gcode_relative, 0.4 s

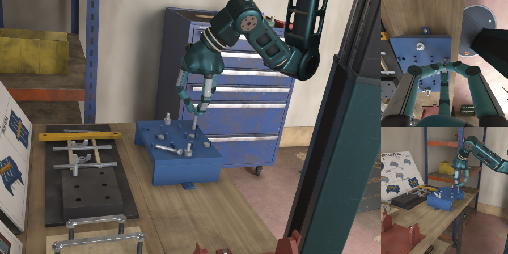R 274 125 118, 0 0 -100, -100 6 0, 7, tips 0 -12 151, 10 6 151, -10 6 151. Base. Camera 213 987 442, 7 -91 -40, -98 -14 13

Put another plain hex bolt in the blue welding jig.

G91 G1 X0.1 Y0.1 Z-13.7 A0.0 B0.0 C0.0 S0.0
